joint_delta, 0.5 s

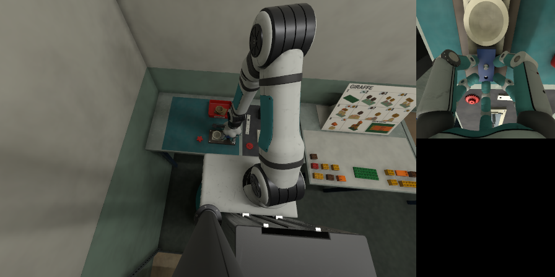R joints -15 41 136 -2 4 72, 373 84 825, 0 0 -100, 58 -82 0, 36, tips 0 -31 146, 30 -7 146, 12 19 144, -14 20 145, -20 -5 144. Torso joints 768. Base. Camera -1 192 1689, 37 2 -93, 7 -100 0

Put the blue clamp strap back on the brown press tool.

R500505498500496499502t500499500i501500500m500501500r500501500l499500500
